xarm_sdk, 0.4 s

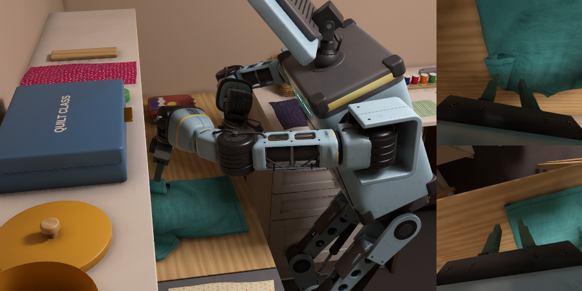R 356 -165 78, 22 1 -97, -1 100 1, 34. L 575 -105 86, 24 -6 -97, 25 97 0, 40. Base. Camera 601 1244 990, -13 -85 -52, -99 16 -1
right.set_servo_cartesian([355.6, -164.6, 78.4, 179.4, 12.9, -179.7])
right.set_gripper_position(266)
left.set_servo_cartesian([575.3, -105.2, 85.9, -179.8, 14.6, 165.8])
left.set_gripper_position(311)
base.move(0.0, 0.0, 0.0)

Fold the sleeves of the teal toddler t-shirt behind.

right.set_servo_cartesian([355.3, -163.5, 45.7, 179.3, 12.9, -179.7])
left.set_servo_cartesian([578.0, -113.3, 52.1, -179.8, 14.8, 165.6])
base.move(0.1, 0.0, 0.0)
